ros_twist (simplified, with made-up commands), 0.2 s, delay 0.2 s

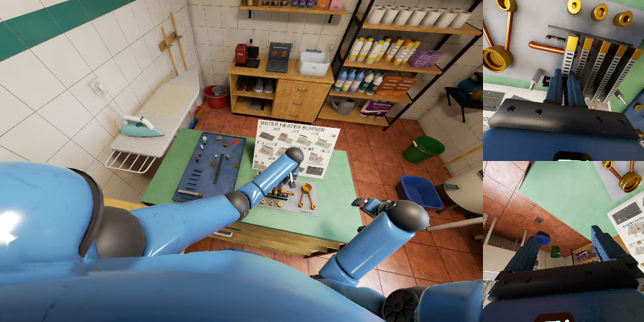R 389 -410 1107, 37 -23 -90, 53 85 0, 94. L 534 -106 958, 0 0 -100, -6 100 0, 11. Base. Camera 100 17 1718, 55 13 -82, 23 -97 0

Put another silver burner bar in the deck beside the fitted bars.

right_twist: {linear: {x: 0.000, y: 0.000, z: 0.000}, angular: {x: 0.00, y: 0.00, z: 0.00}}
right_gripper: {position: 0.094}
left_twist: {linear: {x: -0.004, y: -0.002, z: -0.058}, angular: {x: 0.00, y: -0.01, z: -0.05}}
left_gripper: {position: 0.000}
cmd_vel: {linear: {x: 0.000, y: 0.000}, angular: {z: 0.00}}
